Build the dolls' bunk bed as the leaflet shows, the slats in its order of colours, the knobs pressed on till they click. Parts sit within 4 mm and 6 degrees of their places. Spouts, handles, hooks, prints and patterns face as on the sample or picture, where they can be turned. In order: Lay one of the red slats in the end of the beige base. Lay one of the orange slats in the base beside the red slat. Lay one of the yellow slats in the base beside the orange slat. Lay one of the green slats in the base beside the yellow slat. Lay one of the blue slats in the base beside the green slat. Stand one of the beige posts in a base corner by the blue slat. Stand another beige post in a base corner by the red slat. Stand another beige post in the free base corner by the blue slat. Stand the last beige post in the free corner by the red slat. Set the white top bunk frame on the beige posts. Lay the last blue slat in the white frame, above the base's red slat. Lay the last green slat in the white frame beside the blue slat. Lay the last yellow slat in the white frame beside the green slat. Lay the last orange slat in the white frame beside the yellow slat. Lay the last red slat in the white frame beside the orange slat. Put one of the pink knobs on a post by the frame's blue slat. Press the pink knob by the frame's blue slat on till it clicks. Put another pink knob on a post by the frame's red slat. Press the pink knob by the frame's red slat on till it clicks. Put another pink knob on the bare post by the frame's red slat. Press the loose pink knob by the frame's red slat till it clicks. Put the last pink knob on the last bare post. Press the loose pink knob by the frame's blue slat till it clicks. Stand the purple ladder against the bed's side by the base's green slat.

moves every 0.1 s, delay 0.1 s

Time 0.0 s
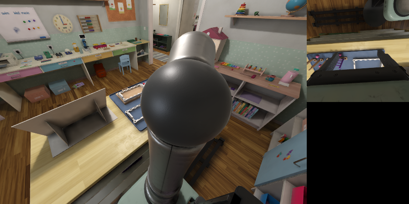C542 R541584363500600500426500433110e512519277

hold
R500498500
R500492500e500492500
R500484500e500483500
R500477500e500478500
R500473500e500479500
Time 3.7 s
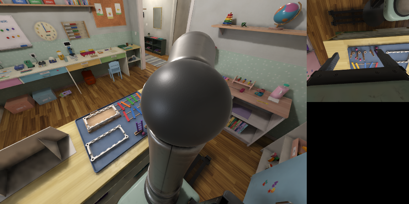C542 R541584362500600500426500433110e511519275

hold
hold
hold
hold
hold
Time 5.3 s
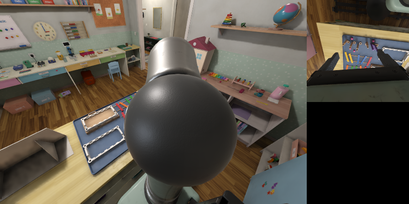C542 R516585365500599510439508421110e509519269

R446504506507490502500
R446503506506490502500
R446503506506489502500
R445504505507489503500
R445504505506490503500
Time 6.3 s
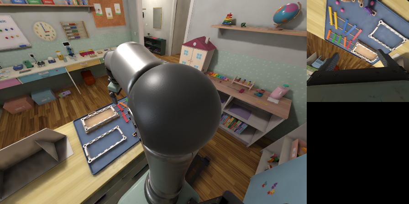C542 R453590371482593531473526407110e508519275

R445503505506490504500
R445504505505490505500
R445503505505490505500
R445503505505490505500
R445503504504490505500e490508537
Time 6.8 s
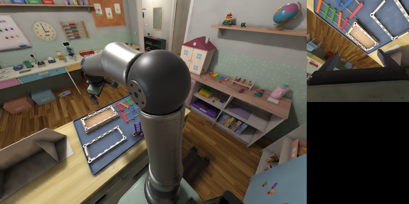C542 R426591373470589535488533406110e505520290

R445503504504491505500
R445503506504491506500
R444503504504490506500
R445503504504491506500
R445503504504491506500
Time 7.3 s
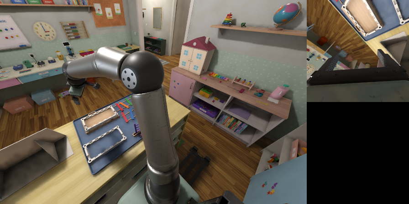C542 R395593375456583535501539408110e497526309

R445503504503491506500
R445503505503491506500
R446503505503491506500
R445503504503491506500
R445503504502492506500
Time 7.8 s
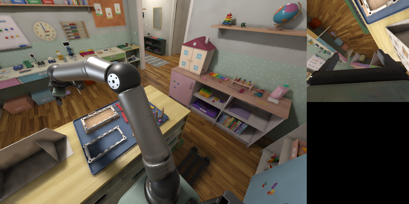C542 R361595377440575530513545412110e481537324

R446503504502492506500
R452503503502492506500
R458502503501493506500
R466501503501495505500
R473501503501496503500
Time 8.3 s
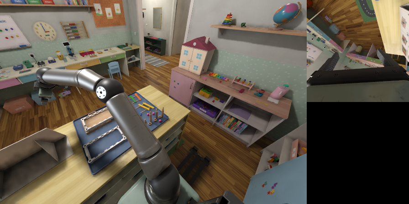C542 R337596378430568522520549415110e462555333

R485500502
R496500501500499501500
hold
hold
R503497501500502499460
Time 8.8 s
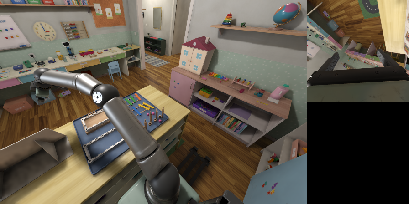C542 R330596379427565520522550416110e456562334

R509494503500504498460
R520498505499507496460
R530506509499510494466
R536512510499512493500
R539517510498513492500e517480494
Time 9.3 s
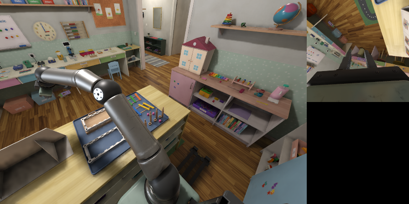C542 R340597382435570528515548414037e461556332

R540520510497514491500
R540522510496514492500
R539522510496514492500
R540523510495515492500
R539524509494515493500
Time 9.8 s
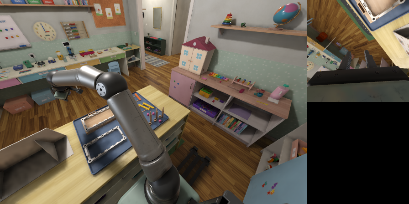C542 R361608388455581538498541409037e468547328

R539523509494514493500
R540523509494514493500
R539523508494515494500
R539523507493515495500
R539524508492515495500
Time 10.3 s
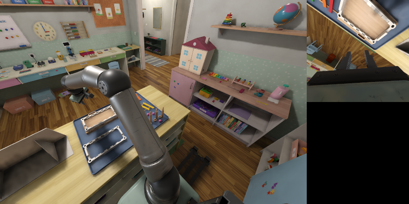C542 R383621392475589538476532408037e472543326

R539523508492515495500
R539523507492515495500
R538523507492515496500
R538523507491516497500
R538524507491516498500
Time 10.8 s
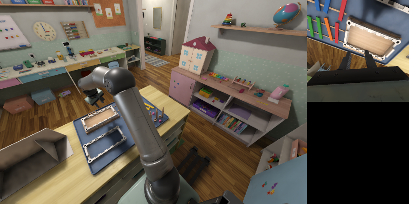C542 R404634396492596528452521415037e475543329

R538524507491516498500
R537524506491516499500
R537525506491516500500e514507516
R538527506491516500500
R537529507491516500500
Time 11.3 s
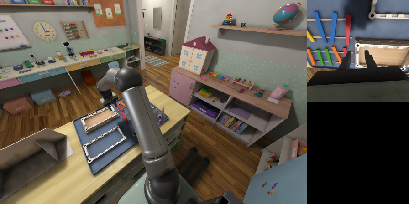C542 R425647400500599512428509431037e481546336

R533532506492515501500
R528534505493513502500
R516529503496508501500
R505521500
R500510499
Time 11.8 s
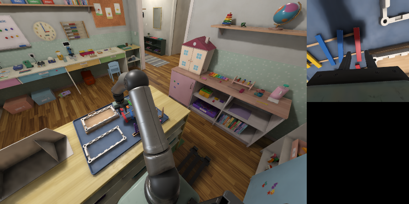C542 R439664402500600500415500448037e486552345

hold
hold
hold
R500505500
R500512500
R499520500
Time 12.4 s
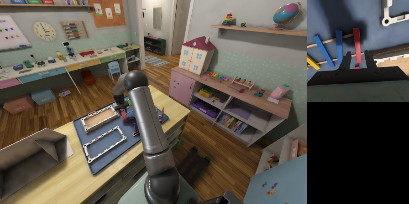C542 R439666402500600500415500447037e485554346

R499525500
R500522500
R500515500
R500507500
hold
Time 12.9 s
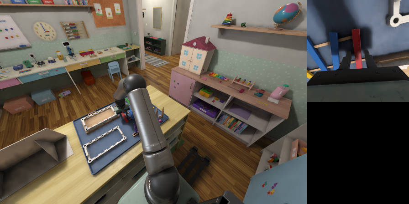C542 R439677402500600500415500447037e483559349

hold
R500500500500500500463
hold
hold
hold
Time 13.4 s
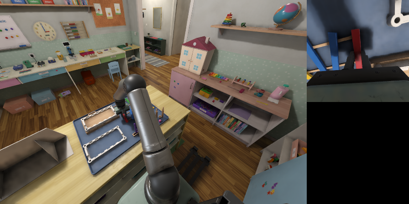C542 R439677402500600500415500447018e483560349

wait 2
R500493500
R499485500
R496472500
R491463502500499500500
R480462504500497500500
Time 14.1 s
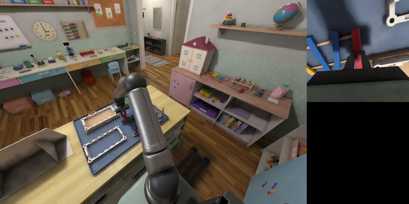C542 R439673402500600500415500447018e484556347

R469468507500496500500
R460480510500495500500
R454492511500495500500
R453502511500495500500
R457508509500495500500
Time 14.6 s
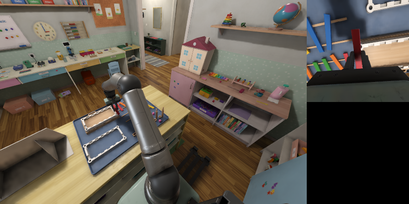C542 R423656406500600500419500442018e476560346

R466515508500496500500
R475520506500497500500
R487520503
R496516501
R500509501
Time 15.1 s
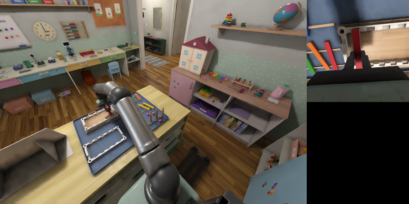C542 R404664410501600499423500436018e464576350

hold
hold
hold
hold
R501500499
R501502499501500501500
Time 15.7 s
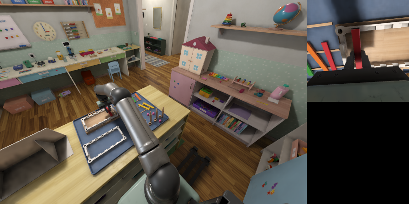C542 R404667410501600500423500436018e464577350

R501504499
R500504500500500500500
R500504500
R500505500
R500505500
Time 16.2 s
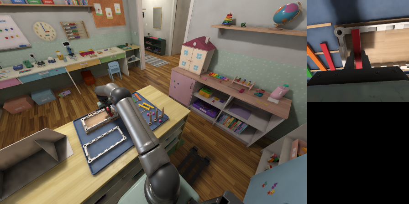C542 R404669410500600500423500436018e464577350

R500504500
R500502500
hold
hold
R500500500
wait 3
R500500500500500500512
hold
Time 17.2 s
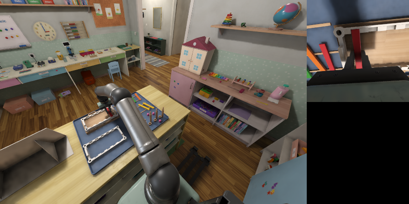C542 R404670410500600500423500436018e464578351

hold
hold
R500498500
R500492500
R500485501
R502477502
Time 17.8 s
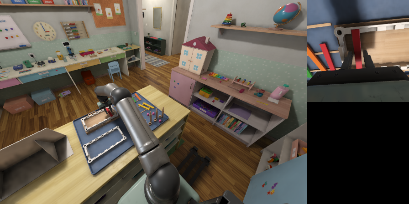C542 R404668410500600500423500436030e464577350

R507475508501498501500
R517481520503495503500
R525489532505492504507
R531496538505491505500
R533501540505491506500
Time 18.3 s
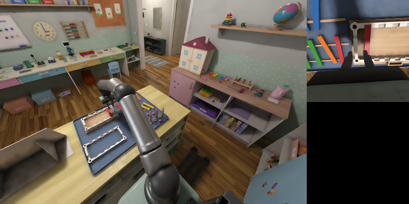C542 R411658418496600504428500431037e471572351

R534505541505490506500
R531510537505491506500
R524518530504493505500
R516522520503495503500
R507521509
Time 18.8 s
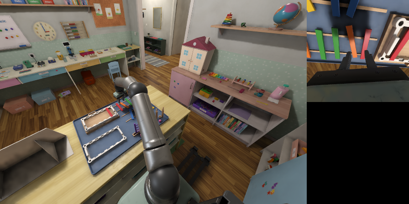C542 R428662438484598511440500420037e484577360

R502515502
R501507500
R500502500
hold
hold
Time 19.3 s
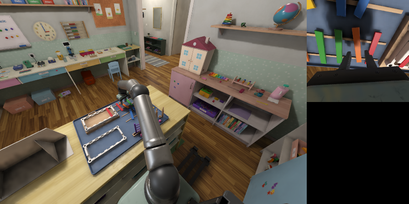C542 R430669441483598512442500419037e485580362

R500507500
R499515500
R499518500
R500515500
R500509500
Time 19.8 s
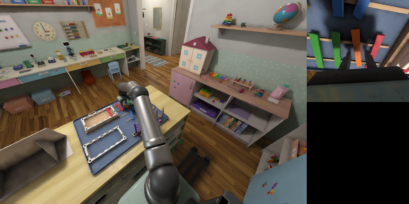C542 R429675441483598512442500419037e485583363

hold
R500500500
R500500500500500500463
R500500500
hold
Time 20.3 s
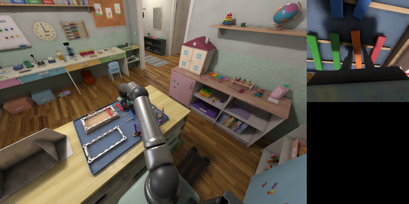C542 R429677441483598512442500419029e484584363

hold
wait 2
R500493500
R499484499
R497471496500501500500
R492463491500502500500
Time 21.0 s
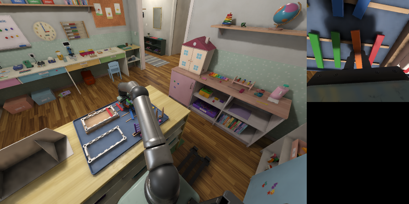C542 R429674441483598512442500419018e485582362

R485466483500503500500
R477478474500505500500
R471488467500506500500e488478484
R468493463499507500500
R467496462499507500500
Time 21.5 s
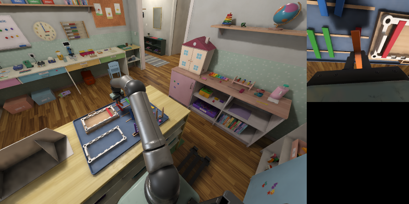C542 R419659430484598514436500423018e481569355

R466498461500507500500
R468500463500507500500
R470503466500507500500
R475510472500506500500
R481516478500504500500
